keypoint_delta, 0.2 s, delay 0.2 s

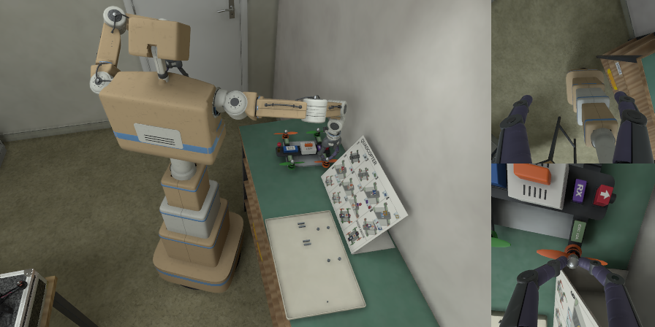R 385 1212 1092, 0 100 0, 97 0 23, 14, tips 0 -16 146, 0 15 147. L -371 1013 1457, 0 100 0, 97 0 -24, 126, tips 0 75 146, 0 -74 147. Base. Camera 1293, -1 75 66, 100 1 0

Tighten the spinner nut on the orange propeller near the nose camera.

R500499500495499487507499513t500494500i500505500 L500500500 B500500500
